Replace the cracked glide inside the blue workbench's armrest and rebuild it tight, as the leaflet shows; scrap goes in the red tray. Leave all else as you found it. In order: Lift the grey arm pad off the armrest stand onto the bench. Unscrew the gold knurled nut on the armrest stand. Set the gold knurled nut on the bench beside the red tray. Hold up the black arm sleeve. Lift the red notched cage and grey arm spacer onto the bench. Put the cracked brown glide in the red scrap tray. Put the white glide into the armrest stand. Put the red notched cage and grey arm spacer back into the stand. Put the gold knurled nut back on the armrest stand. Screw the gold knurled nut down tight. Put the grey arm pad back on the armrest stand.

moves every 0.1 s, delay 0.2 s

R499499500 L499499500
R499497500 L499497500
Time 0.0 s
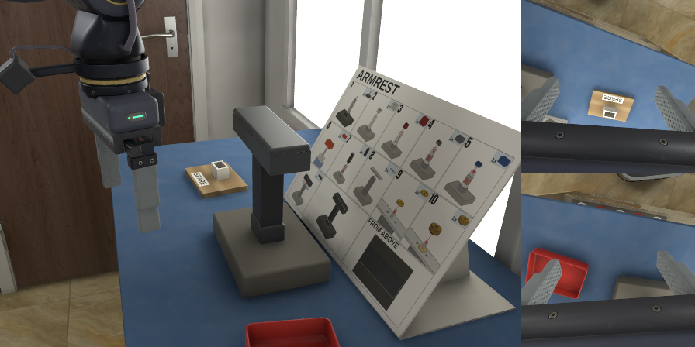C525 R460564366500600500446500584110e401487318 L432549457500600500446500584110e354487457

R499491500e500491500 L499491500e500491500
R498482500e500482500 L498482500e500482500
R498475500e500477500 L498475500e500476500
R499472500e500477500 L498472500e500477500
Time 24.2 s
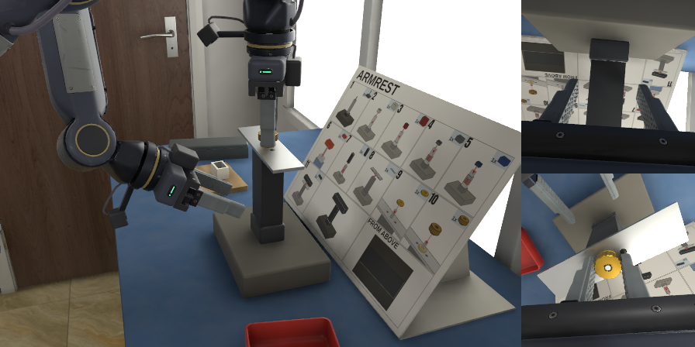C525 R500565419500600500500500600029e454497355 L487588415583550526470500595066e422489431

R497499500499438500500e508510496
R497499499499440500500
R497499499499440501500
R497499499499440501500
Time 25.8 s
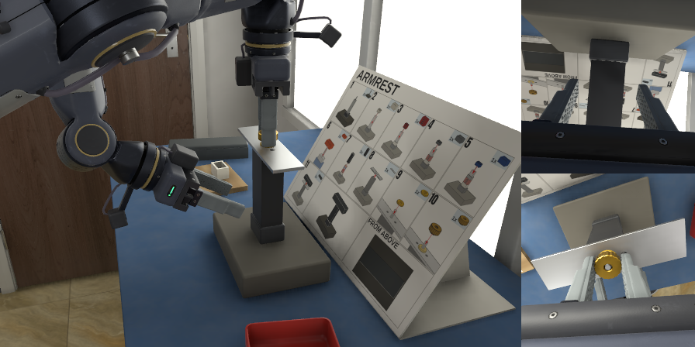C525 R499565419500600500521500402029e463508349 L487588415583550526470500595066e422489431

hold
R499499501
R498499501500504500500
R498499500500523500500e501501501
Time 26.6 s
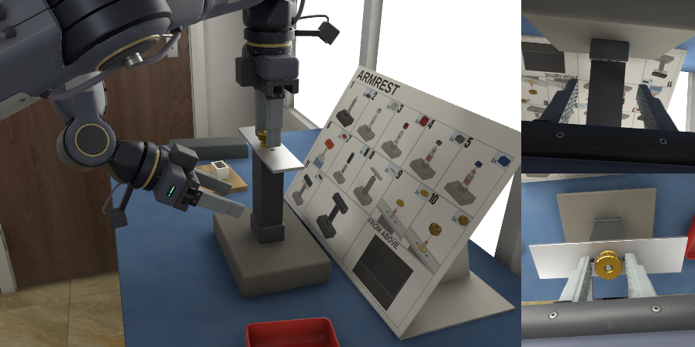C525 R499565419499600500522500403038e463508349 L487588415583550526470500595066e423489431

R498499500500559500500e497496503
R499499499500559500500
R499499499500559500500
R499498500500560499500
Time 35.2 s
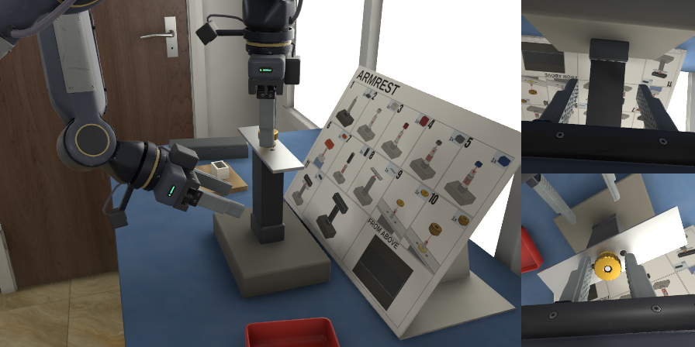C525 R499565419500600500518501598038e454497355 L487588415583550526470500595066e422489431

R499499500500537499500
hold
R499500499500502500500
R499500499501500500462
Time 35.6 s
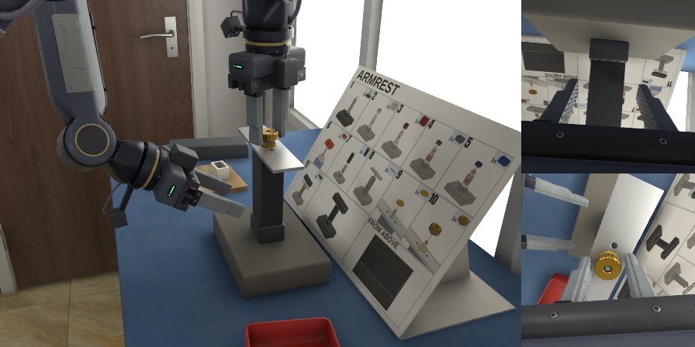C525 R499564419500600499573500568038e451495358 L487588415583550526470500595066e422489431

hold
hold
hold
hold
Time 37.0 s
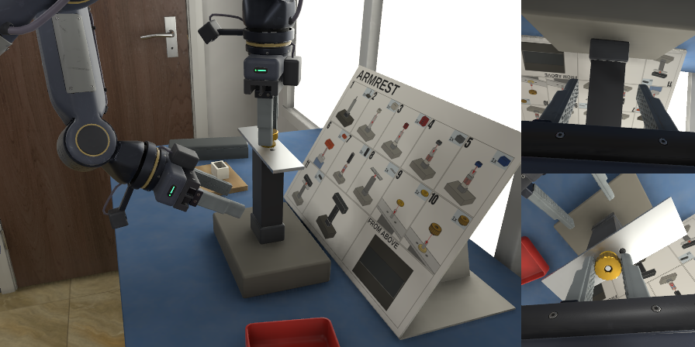C525 R499565419500600500509500600029e454497355 L487588415583550526470500595066e422489431

R498499500500440500500
R498499500500440500500
R498499500500440500500
R498499500500441500500
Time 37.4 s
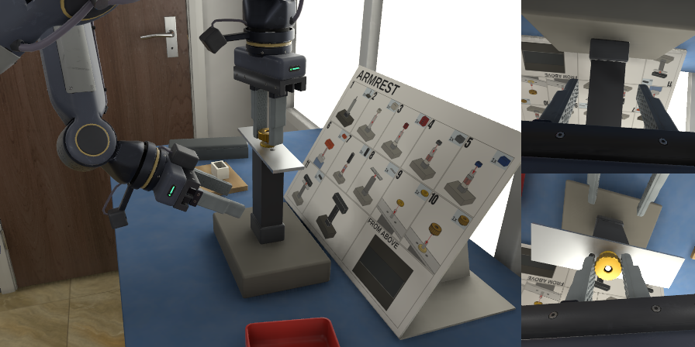C525 R499565419500600500433500574029e457499353 L487588415583550526470500595066e422489431

R498499500500441500500e508510498
R498499500500441500500
R498499500500440500500
R498499500500441500500
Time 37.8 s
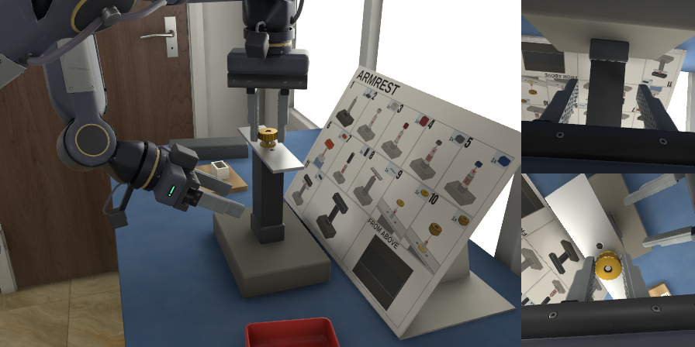C525 R499565419500600500400500500029e459502351 L487588415583550526470500595066e422489431

R498499500500441500500
R498499500500440500500e506510499
R498499500500440500500
R498499500500441500500
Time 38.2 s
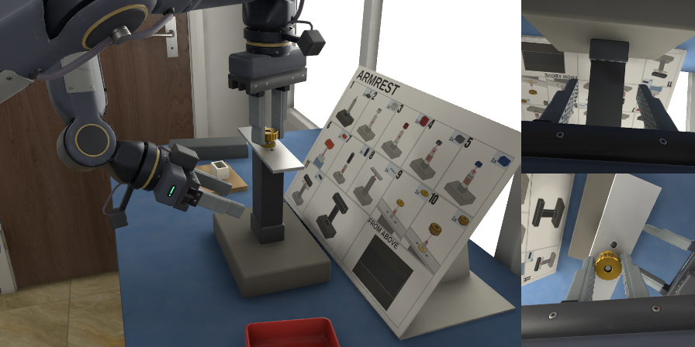C525 R499564419500600500433500425029e461504350 L487588415583550526470500595066e422489431

R498499500500441500500
R498499500500440500500
R498499500500444500510e505509500
R498499500500464500509
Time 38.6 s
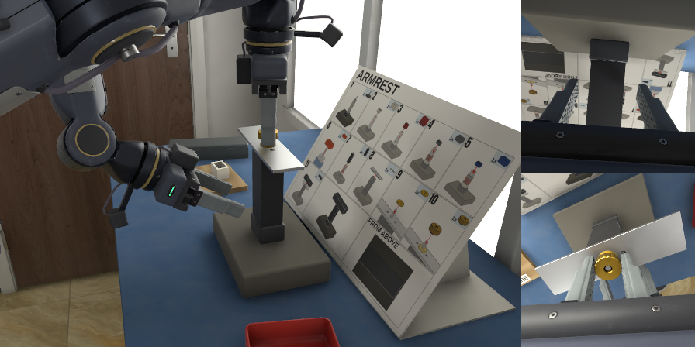C525 R499564419500600500511500401029e462507349 L487588415583550526470500595066e422489431

hold
R498499500500497500500
R499499500500504500500
R499499500500523500500
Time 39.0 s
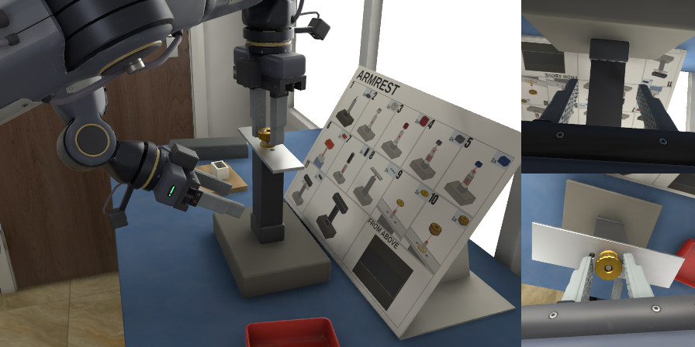C525 R499564419500600500560500420038e464509349 L487588415583550526470500595066e422489431

R499500499500545500500
R499499499500557500500
R499499500500560500500e498497503
R499499500500560500500
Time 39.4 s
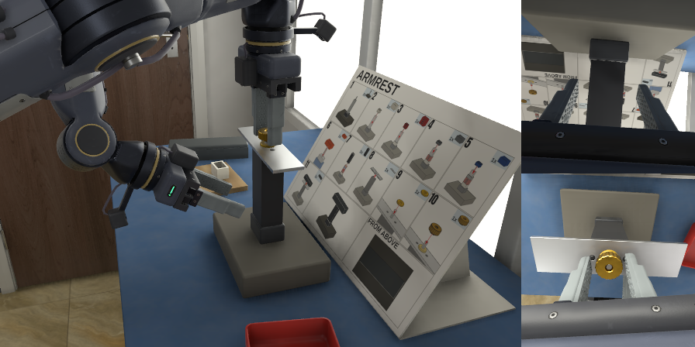C525 R499564419500600500533500406038e463508349 L487588415583550526470500595066e422489431

R499500499500559500500
R499499500500559500500
R499499500500559500500
R499499500500560500500e496496504
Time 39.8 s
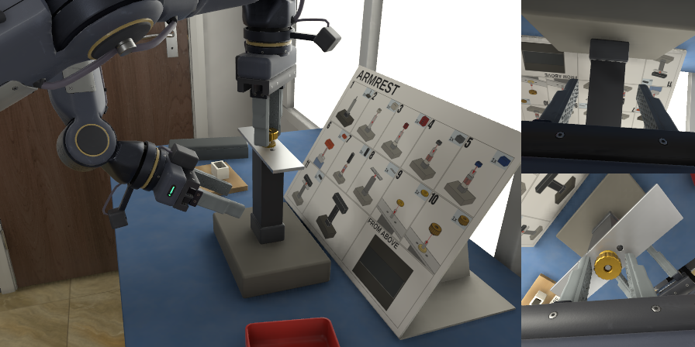C525 R499564419500600500452500412038e462506350 L487588415583550526470500595066e422489431

R499499499500560499500
R499499500500560500500
R498499500500560500500
R499499500500558500500e497496504
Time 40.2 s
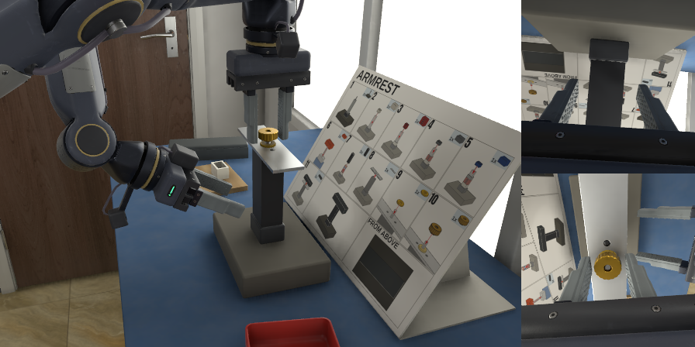C525 R499564419500600500403500476038e459503351 L487588415583550526470500595066e422489431

R499499499500560500500
R499499499500559500500
R499499499500560500500
R499499500500559500500
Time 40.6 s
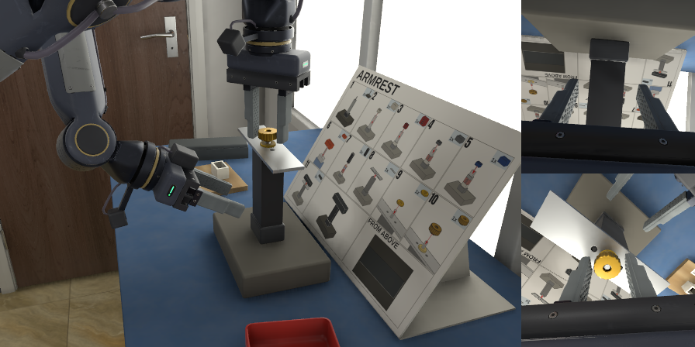C525 R499564419500600500417500556038e457500352 L487588415583550526470500595066e422489431

R499499500500559500500e496497505
R499499500500559500500
R499499500500559500500
R499499500500559500500
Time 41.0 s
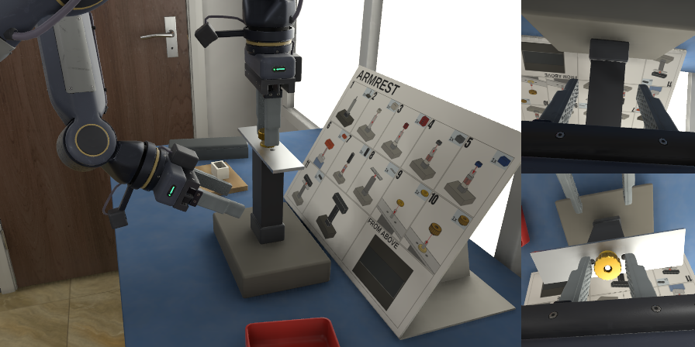C525 R499564419500600500487500599038e455497355 L487588415583550526470500595066e422489431

R499500499500556499500
R499499499500537499500
R498499499500515500500
hold
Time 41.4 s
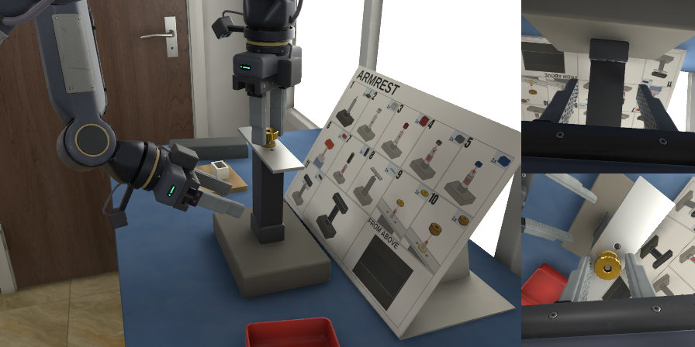C525 R499564419500600500563500577038e452495357 L487588415583550526470500595066e422489431

R499500500500500500462
hold
hold
hold
hold
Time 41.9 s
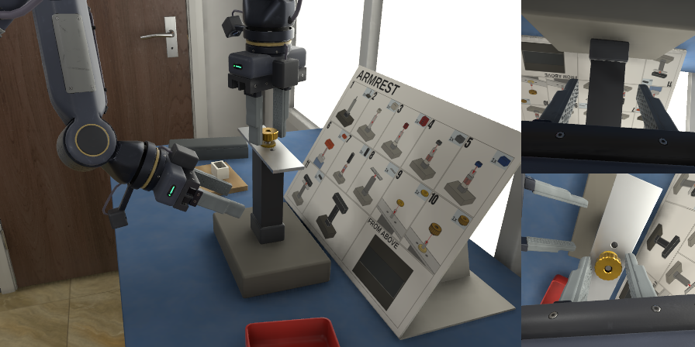C525 R499564419500600500573500568038e452495357 L487588415583550526470500595066e422489431

hold
R499499499500496500500
R499499499500476500500e505506497
R499499499500455500500
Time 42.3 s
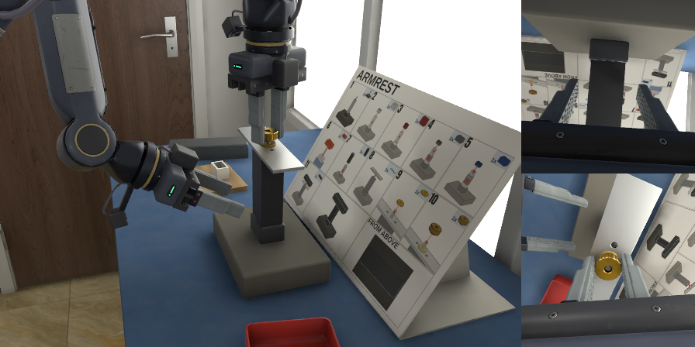C525 R499564419500600500573500568029e452495357 L487588415583550526470500595066e422489431

R499498500500443500500
R499498500500442500500
R499498500500442500500
R499498500500441500500e509509495
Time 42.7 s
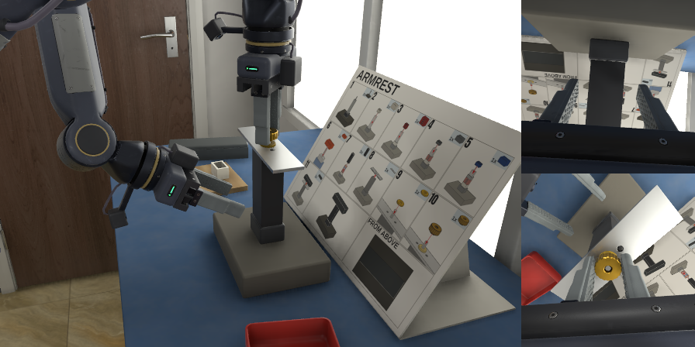C525 R499564419500600500529500596029e453496356 L487588415583550526470500595066e422489431

R499498500500441500500
R499498500500440500500
R499498500500440500500
R499498500500440500500
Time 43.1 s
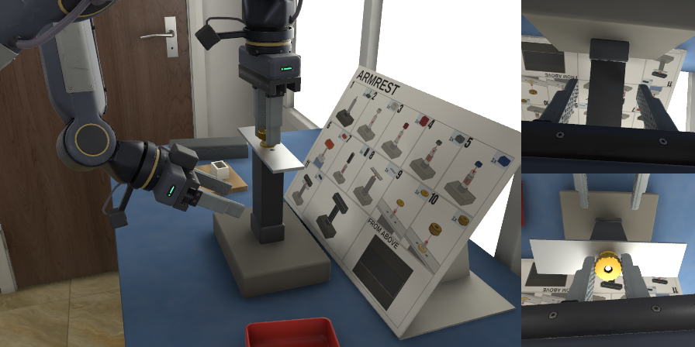C525 R499564419500600500450500586029e456499353 L487588415583550526470500595066e422489431

R499497501500441500500
R498497501500440500500e507510498
R498497501500440500500
R498497501500441500500
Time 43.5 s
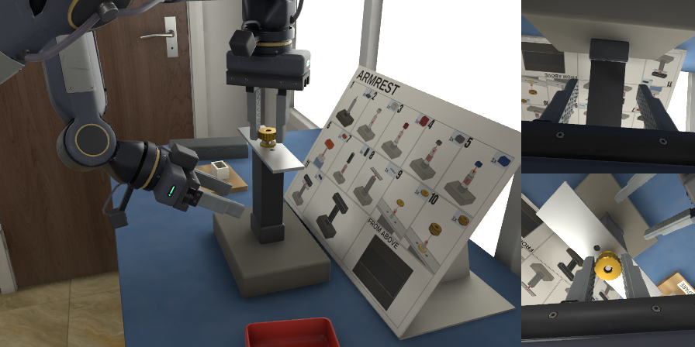C525 R499564419500600500402500520029e458501352 L487588415583550526470500595066e422489431

R498497501500440500500
R498497501500441500500
R498497501500441500500
R498496501500440500500e506509499
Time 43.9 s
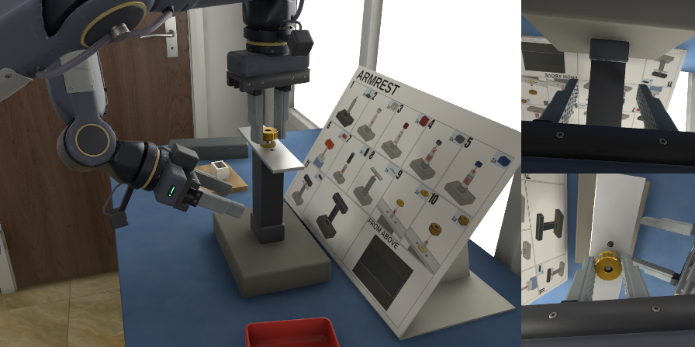C525 R499564419500600500420500440029e460504351 L487588415583550526470500595066e422489431

R498496500500440500500e506510499
R498496500500440500500e505509500
R497496500500440500500
R498498500500445500500
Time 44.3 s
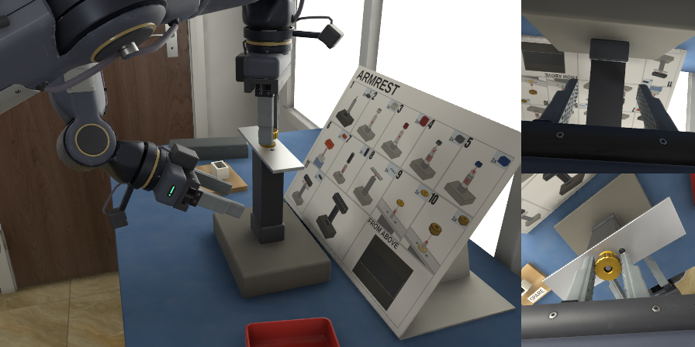C525 R499564419500600500490500401029e462507349 L487588415583550526470500595066e422489431

R498500500500463501500
R498500500500485501500
hold
hold
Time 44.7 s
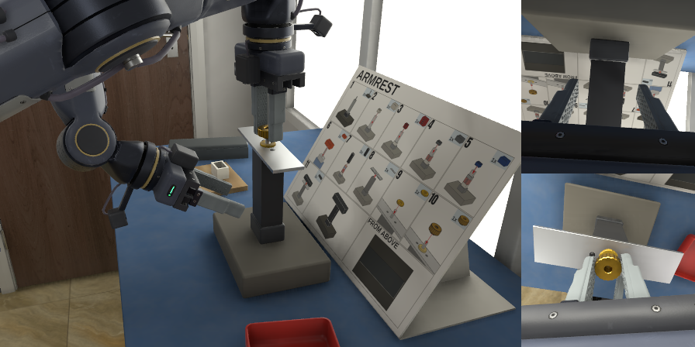C525 R499563419500600500558500418029e463509349 L487588415583550526470500595066e422489431

R498489499
R499479498
R500478495500503500500
R502486491500507500500
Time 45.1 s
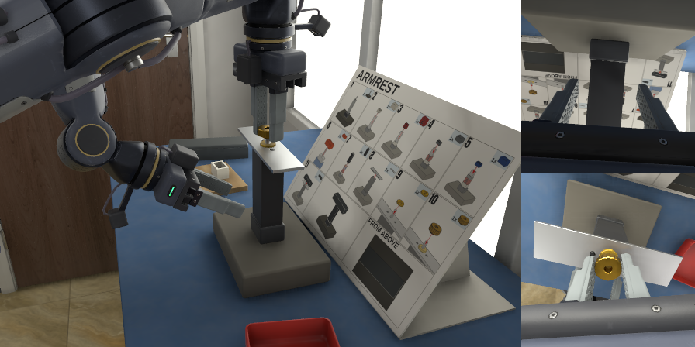C525 R499562419500600500560500420029e463509349 L487588415583550526470500595066e422489431

R504494486500512500500
R506497482500515500500
R507499479500518500500
R508500476500519500500e503499482
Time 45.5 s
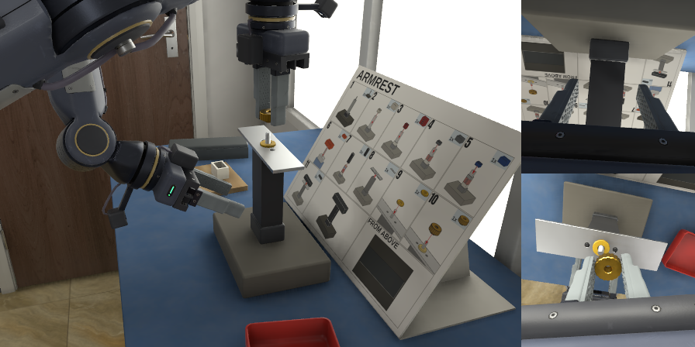C525 R500556416500600500553500415029e462506348 L487588415583550526470500595066e422489431

R508501475499520500500e502499481
R508501475499520500500e501498482
R508501476500520500500e500497483
R508500476500519500500e499497483
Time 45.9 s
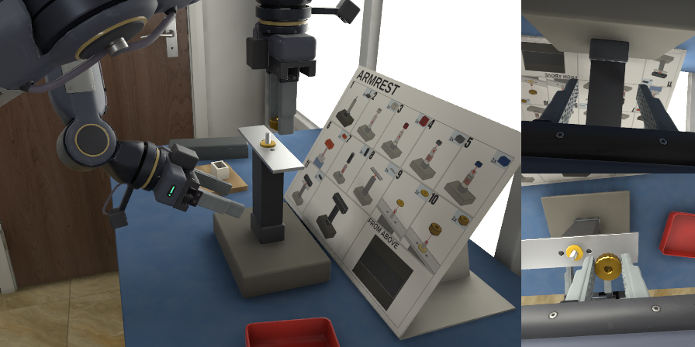C525 R504556406500600500529500404029e463504340 L487588415583550526470500595066e422489431

R508500476500519500500e499497484
R507500476500519499500e499497484
R507501476500519500500
R508501476500520500500
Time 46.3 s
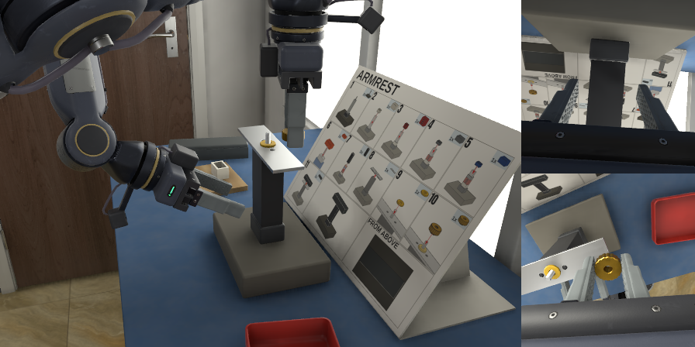C525 R508557396500600500501500400029e462502333 L487588415583550526470500595066e422489431

R508502478500520500500
R507504479499520500500
R505505482499519500500
R504509486500517500500
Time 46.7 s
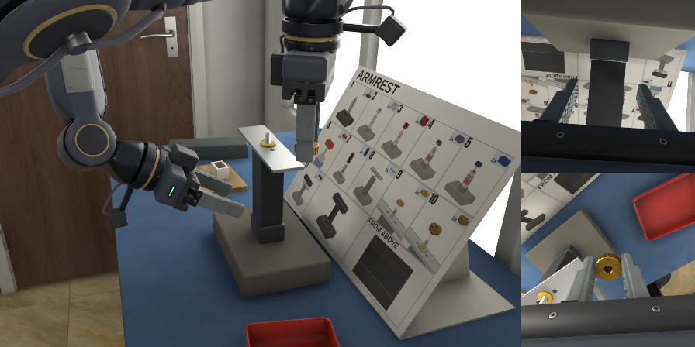C525 R511558387500600500473500404029e461501326 L487588415583550526470500595066e422489431

R503519488500517499500
R503530490500518499500 L501500500
R501539494500519500500 L508501503
R500545498500519500500e509516497 L518503506
